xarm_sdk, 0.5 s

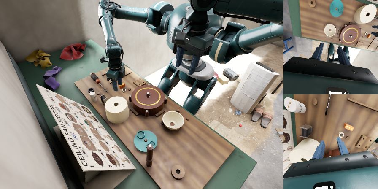R 469 -108 915, 2 -1 -100, -88 -47 -1, 40. L 388 224 1175, 0 -2 -100, -2 -100 2, 46. Base. Camera 784 461 1485, -46 -54 -71, -75 66 -1
right.set_servo_cartesian([468.5, -107.9, 914.6, -179.2, -1.1, -62.2])
right.set_gripper_position(313)
left.set_servo_cartesian([387.8, 223.9, 1175.0, 179.0, -0.3, -1.4])
left.set_gripper_position(353)
base.move(0.0, 0.0, 0.0)

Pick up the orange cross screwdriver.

right.set_servo_cartesian([488.8, -226.2, 906.9, -179.9, -1.8, -79.8])
right.set_gripper_position(341)
left.set_servo_cartesian([387.6, 223.9, 1175.1, 179.0, -0.3, -1.4])
base.move(0.0, -0.1, 0.0)
